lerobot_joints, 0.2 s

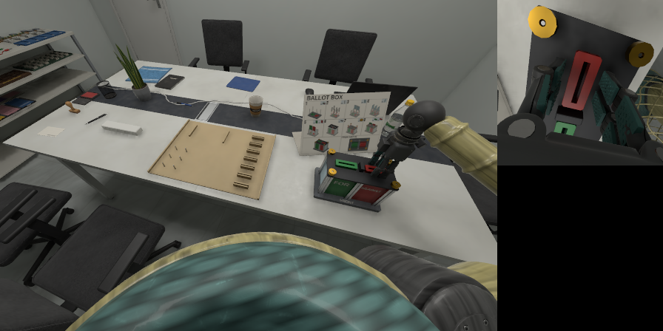R joints 124 111 64 128 -96 -103 -41, 403 -604 174, -1 -1 -100, -86 50 1, 48. Torso joints 616. Base. Head -15 51. Camera 124 -21 709, 61 -16 -78, -26 -97 0
{"j1.pos": 123.9, "j2.pos": 111.1, "j3.pos": 63.7, "j4.pos": 127.9, "j5.pos": -96.2, "j6.pos": -102.7, "j7.pos": -40.9, "grip.pos": 43, "t1.pos": 615.9, "forward.pos": 0.0, "left.pos": 0.0, "turn_left.pos": 0.0, "pan.pos": -14.9, "tilt.pos": 51.0}

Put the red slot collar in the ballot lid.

{"j1.pos": 124.6, "j2.pos": 110.4, "j3.pos": 66.5, "j4.pos": 127.8, "j5.pos": -93.9, "j6.pos": -105.4, "j7.pos": -40.4, "grip.pos": 43, "t1.pos": 616.1, "forward.pos": 0.0, "left.pos": 0.0, "turn_left.pos": 0.0, "pan.pos": -14.8, "tilt.pos": 51.0}
